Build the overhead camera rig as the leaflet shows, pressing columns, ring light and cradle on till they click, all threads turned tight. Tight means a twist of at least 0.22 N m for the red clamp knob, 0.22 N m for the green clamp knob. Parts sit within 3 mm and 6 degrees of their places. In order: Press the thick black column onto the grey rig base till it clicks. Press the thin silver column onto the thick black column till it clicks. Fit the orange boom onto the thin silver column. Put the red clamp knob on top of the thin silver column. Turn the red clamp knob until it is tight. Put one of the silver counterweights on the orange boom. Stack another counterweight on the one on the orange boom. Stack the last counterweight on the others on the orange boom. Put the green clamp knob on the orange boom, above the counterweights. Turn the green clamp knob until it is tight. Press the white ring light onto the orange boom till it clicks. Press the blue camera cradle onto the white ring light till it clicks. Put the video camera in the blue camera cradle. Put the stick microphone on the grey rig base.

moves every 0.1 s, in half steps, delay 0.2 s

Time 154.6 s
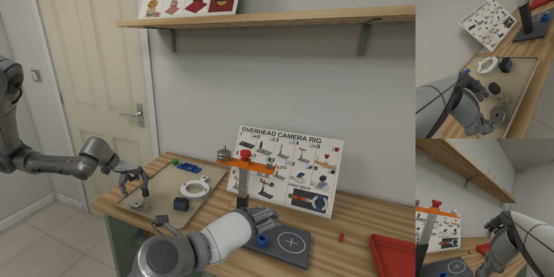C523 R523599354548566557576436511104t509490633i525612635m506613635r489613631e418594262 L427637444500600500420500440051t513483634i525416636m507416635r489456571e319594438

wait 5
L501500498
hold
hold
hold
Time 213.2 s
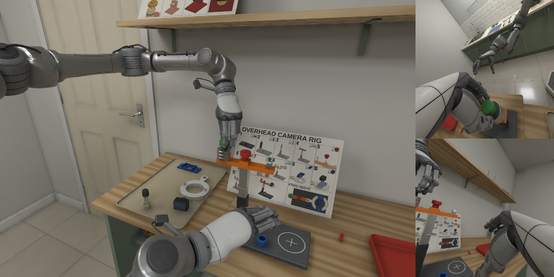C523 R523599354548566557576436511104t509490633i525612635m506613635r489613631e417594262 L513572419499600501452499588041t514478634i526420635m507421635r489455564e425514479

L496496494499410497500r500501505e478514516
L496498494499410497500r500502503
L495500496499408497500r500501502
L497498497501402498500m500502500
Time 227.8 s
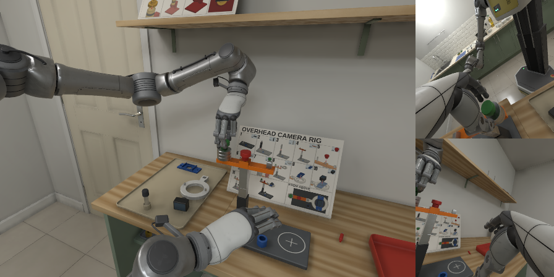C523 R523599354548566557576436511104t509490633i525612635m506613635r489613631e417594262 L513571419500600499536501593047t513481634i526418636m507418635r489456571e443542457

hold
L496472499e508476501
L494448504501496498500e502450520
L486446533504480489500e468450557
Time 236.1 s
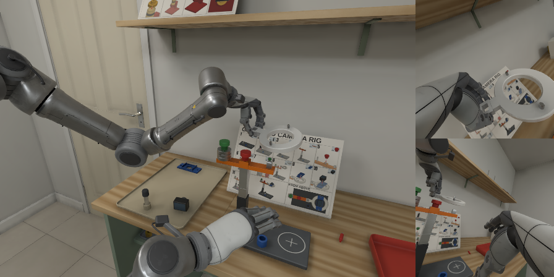C523 R523599354548566557576436511104t509490633i525612635m506613635r489613631e417594262 L542565426522597505437518424024t515471634i525431635m506431635r489454560e443576419

L517494402486472521500t503469489e550432418
L511512425490478516500t503469489
L507528449494484511500t503469489m500513495
L502536469495488507500t503469489
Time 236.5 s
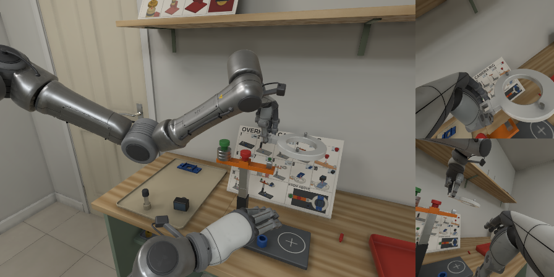C523 R523599353548566557576436510104t509490633i525612635m506613635r489613631e417594262 L545566406508600499452503412024t515471634i525431635m506431635r489454560e454563401

L501538484497492503500t503469489
L499534496498494499500t502469489
L496526499t502469489
L496516501t502469489
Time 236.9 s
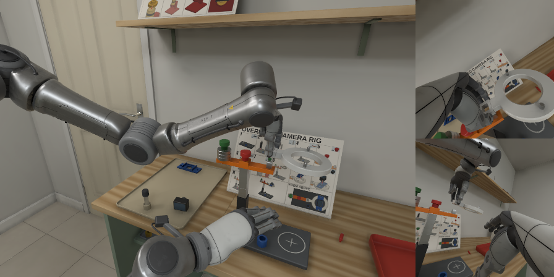C523 R523599354548566557576436511104t509490633i525612635m506613635r489613631e417594262 L546575403506600498457500410024t515471634i525431635m507431635r489454560e454562396

L496506499t502469489
Lt502469489
L498498499t502469489
Lt502469489
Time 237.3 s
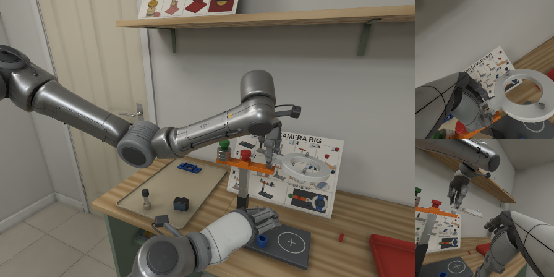C523 R523599354548566557576436511104t509490633i525612635m506613635r489613631e417594262 L546577403506600498457500410024t515471634i525431635m507431635r489454560e453564396

Lt502469489
Lt502469489
L496496501t502469489
Lt502469489
L495498502498500495500t502469489
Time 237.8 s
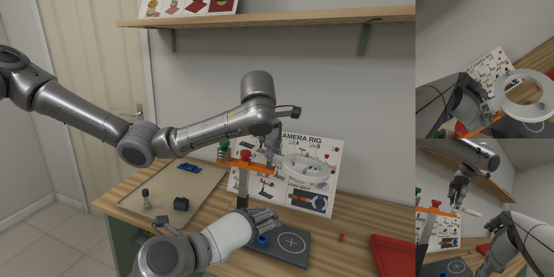C523 R523599354548566557576436511104t509490633i525612635m506613635r489613631e417594262 L546577403506600498457500410024t515471634i525431635m507431635r489454560e453564396

L495500502494502492500t502469489i498516494
L494500504493502489500t502469489
L494500504493500489500t502469489
L495504502496500492500t502469489
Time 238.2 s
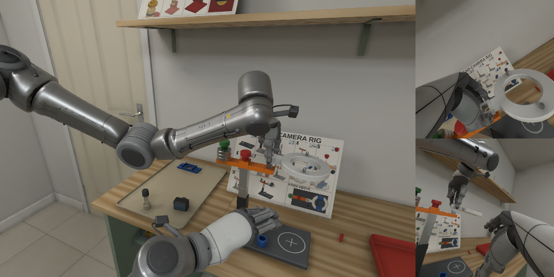C523 R523599354548566557576436511104t509490633i525612635m506613635r489613631e417594262 L546577404511599494456500410024t515471634i525431635m507431635r489454560e451567397

L496508499t502469489
L496508499t502469489
L496508499t502469489
L498504499t502469489
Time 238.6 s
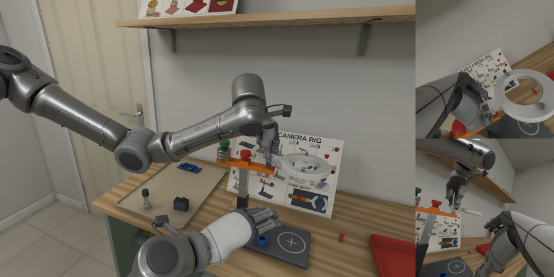C523 R523599354548566557576436511104t509490633i525612635m506613635r489613631e417594262 L546579404514599493456500410024t515471634i525431635m507431635r489454560e450569397

L497500501t502469489
Lt502469489
Lt502469489
Lt501469489
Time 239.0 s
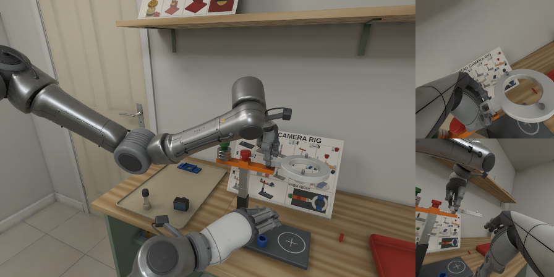C523 R523599354548566557576436511104t509490633i525612635m506613635r489613631e417594262 L546580404513599493456500410024t515471634i525431635m507431635r489454560e450570397

Lt501469489
L498500499t503463485i498519493m499516494
L498510499t506448471i496527487m499524488
L498520499502500501500t507445468i496529486m499526487
L498526499t507445468i497531486m497527487
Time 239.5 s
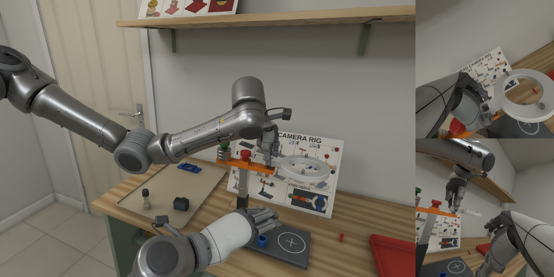C523 R523599354548566557576436511104t509490633i525612635m506613635r489613631e417594262 L546580404514599493456500410024t515470634i524431635m508431635r489454560e449570397

L498528499t507445468
L497532501t507445468
L498536499t507445468
L500536500t509444467i494529487m498529485
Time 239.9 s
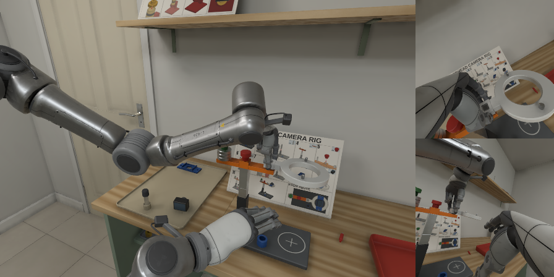C523 R523599353548566557576435511104t509490633i525612635m506613635r489613631e417594262 L546583404514599494457501410023t515470634i527432635m507431635r489454560e449571397

Lt509445467i494529487
Lt509445467
Lt509445467
Lt509445467
Lt509445467
L500526500t509445467
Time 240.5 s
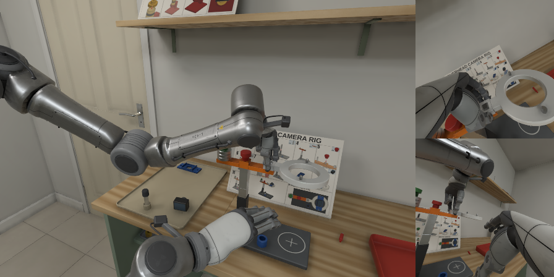C523 R523599353548566557576435510104t509490633i525612635m506613635r489613631e417594262 L546584404514599494457501410023t515470634i528431635m508430635r489454560e449571397

L500518500t509445467
L500508500t509445467
L500500500t509445467
L500494500t509445467
L500492500t509444467
Lt509444467
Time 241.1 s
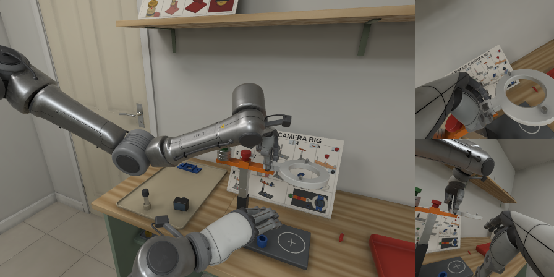C523 R523599354548566557576436511104t509490633i525612635m506613635r489613631e418594262 L546583404513599494457500410023t515470634i528432635m508431635r489454560e449571397

L499492497t509444467
Lt509444467m497528485
Lt509444466
Lt509444466
Lt508446469i494527488m497527485
L501494498501496498500t507452476i494523491m497524488
L498494499501492498500t505458480i497521492m498521490
